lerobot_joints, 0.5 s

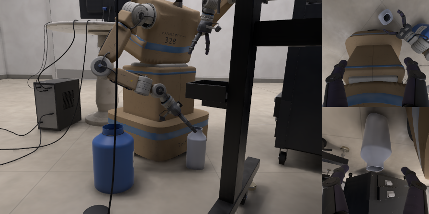R joints 8 34 -36 109 -18 -29 -74, 343 -133 215, 44 53 -73, -78 63 0, 121, tips 0 -69 146, 0 69 147. L joints 146 -11 -91 97 -72 42 -66, 295 -20 567, -22 0 -97, 0 -100 0, 126, tips 0 75 146, 0 -74 147. Torso joints 26. Camera 968 -1010 547, -67 71 -22, 73 69 2
{"right_j1.pos": 8.3, "right_j2.pos": 34.4, "right_j3.pos": -35.7, "right_j4.pos": 108.9, "right_j5.pos": -17.8, "right_j6.pos": -28.6, "right_j7.pos": -73.5, "right_grip.pos": 96, "right_thumb_x.pos": 0.0, "right_thumb_y.pos": -69.3, "right_thumb_z.pos": 146.3, "right_index_x.pos": 0.0, "right_index_y.pos": 68.6, "right_index_z.pos": 146.9, "left_j1.pos": 145.7, "left_j2.pos": -10.9, "left_j3.pos": -91.2, "left_j4.pos": 97.1, "left_j5.pos": -71.8, "left_j6.pos": 42.0, "left_j7.pos": -65.5, "left_grip.pos": 100, "left_thumb_x.pos": 0.0, "left_thumb_y.pos": 74.6, "left_thumb_z.pos": 146.0, "left_index_x.pos": 0.0, "left_index_y.pos": -74.0, "left_index_z.pos": 146.6, "t1.pos": 26.5}

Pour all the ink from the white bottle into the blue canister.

{"right_j1.pos": 15.7, "right_j2.pos": 24.5, "right_j3.pos": -40.0, "right_j4.pos": 85.7, "right_j5.pos": -15.0, "right_j6.pos": -18.5, "right_j7.pos": -81.3, "right_grip.pos": 78, "right_thumb_x.pos": 0.0, "right_thumb_y.pos": -63.4, "right_thumb_z.pos": 147.6, "right_index_x.pos": 0.0, "right_index_y.pos": 59.3, "right_index_z.pos": 148.2, "left_j1.pos": 145.7, "left_j2.pos": -11.0, "left_j3.pos": -91.3, "left_j4.pos": 97.1, "left_j5.pos": -71.8, "left_j6.pos": 42.0, "left_j7.pos": -65.5, "left_grip.pos": 100, "left_thumb_x.pos": 0.0, "left_thumb_y.pos": 74.6, "left_thumb_z.pos": 146.0, "left_index_x.pos": 0.0, "left_index_y.pos": -74.0, "left_index_z.pos": 146.6, "t1.pos": 26.4}
